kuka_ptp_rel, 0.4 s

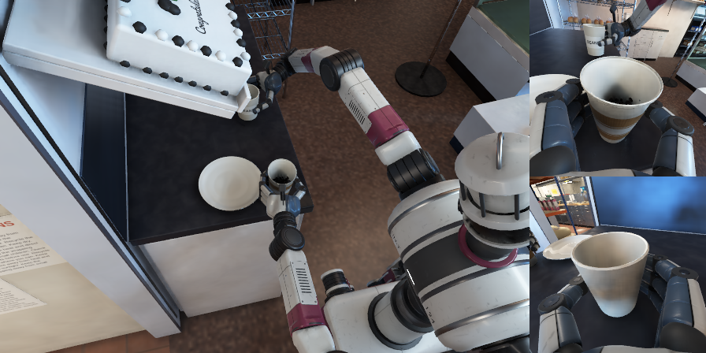R joints 147 67 -52 55 74 -99 -42, 420 -712 71, 83 51 -21, 53 -85 0, 67, tips 0 -47 145, 23 39 147, 0 37 146, -23 36 146. L joints 92 -9 80 83 -29 -9 23, 386 -380 69, -20 -95 -22, -98 20 2, 64, tips 0 41 145, 23 -41 146, 0 -40 146, -23 -40 147. Torso joints 178. Camera 592 173 952, -15 -54 -83, -97 23 3

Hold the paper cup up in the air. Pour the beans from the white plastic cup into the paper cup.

R: PTP_REL {A1 -3.01, A2 2.92, A3 4.72, A4 -2.74, A5 -2.01, A6 0.88, A7 0.10}
R: GRIP(52.1)
L: PTP_REL {A1 -0.43, A2 -0.09, A3 -0.06, A4 -0.20, A5 -0.12, A6 -0.02, A7 -0.29}
L: GRIP(49.1)
